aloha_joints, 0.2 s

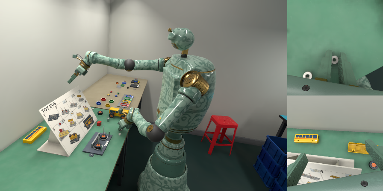R joints 83 13 -58 49 67 -80 -129, 750 -169 327, 64 3 -77, 4 -100 0, 110. L joints 42 19 -83 98 40 -65 -129, 393 -46 17, 36 -43 -83, -77 -64 0, 13. Torso joints 395. Base. Camera 448 1027 720, -16 -91 -37, -98 13 12
[0.736, 0.338, -1.445, 1.704, 0.693, -1.135, -2.248, 0.12, 1.457, 0.232, -1.012, 0.849, 1.167, -1.399, -2.260, 1.00, 0.395, 0.000, 0.000, 0.000]

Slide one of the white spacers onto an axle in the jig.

[0.758, 0.359, -1.427, 1.768, 0.735, -1.204, -2.209, 0.09, 1.457, 0.232, -1.012, 0.850, 1.167, -1.399, -2.260, 1.00, 0.395, 0.000, 0.000, 0.000]
